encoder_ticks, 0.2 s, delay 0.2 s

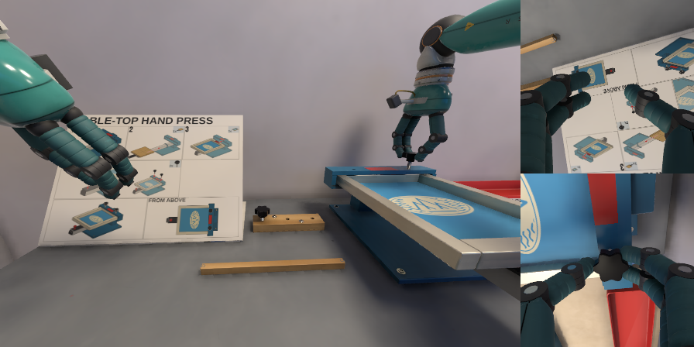R joints 87 60 -61 53 -93 97 -165, 596 -397 996, 0 1 -100, 100 -6 0, 25, tips 0 -21 145, 12 21 146, -12 22 146. L joints 65 71 -42 135 68 -87 -37, 431 193 996, 46 -11 -88, 36 93 7, 34, tips 0 26 145, 12 -25 146, -12 -25 146. Torso joints 473. Base. Camera 201 -5 1071, 96 -5 -29, -5 -100 0
3043,2731,1354,2646,993,3148,167,25,0,-21,145,12,21,146,-12,22,146,2788,2860,1569,3587,2818,1062,1625,34,0,26,145,12,-25,146,-12,-25,146,473,0,0,2048

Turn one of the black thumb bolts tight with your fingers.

3045,2724,1357,2637,987,3152,736,10,0,3,135,12,3,140,-12,3,139,2788,2859,1569,3587,2817,1062,1626,34,0,26,145,12,-24,146,-12,-24,146,473,0,0,2048
